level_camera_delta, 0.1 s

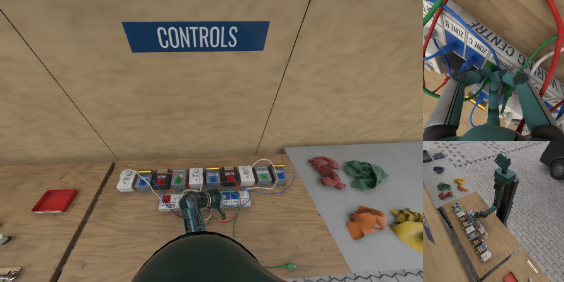R 29 769 322, 22 87 43, -97 24 1, 2, tips 0 -13 151, 1 0 146, -12 7 152. Base. Camera 827, 0 72 70, 100 0 0

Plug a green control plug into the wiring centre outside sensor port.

R500500499499500500498t500499499i510505504m502499497 B500500500
